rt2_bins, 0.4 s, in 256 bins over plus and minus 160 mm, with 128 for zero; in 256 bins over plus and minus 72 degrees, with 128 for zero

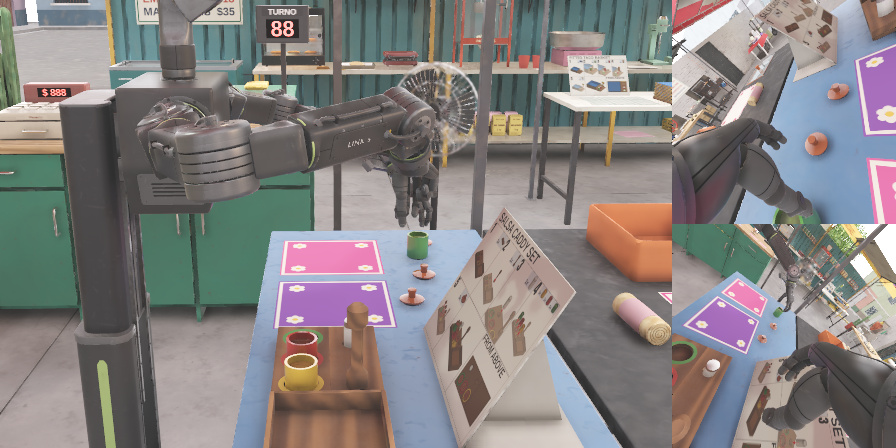R 451 -250 321, 0 0 -100, 34 94 0, 44, tips 13 11 104, 20 67 105, 5 68 105, -8 34 56, -17 33 50. L 544 346 127, 0 -1 -100, -67 75 0, 72, tips 12 3 105, 20 -82 105, 5 -81 105, -9 -34 55, -18 -32 50. Base. Camera 294 -1385 670, 4 95 -31, 100 -4 0

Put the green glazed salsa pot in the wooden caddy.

0 128 128 128 128 128 128 114 128 128 128 128 128 128 128 128 128 128 128 128 128 128 128 145 165 110 128 128 137 26 128 128 128 128 128 128 128 128 128 128 128 128 128 128 128 128 128 128
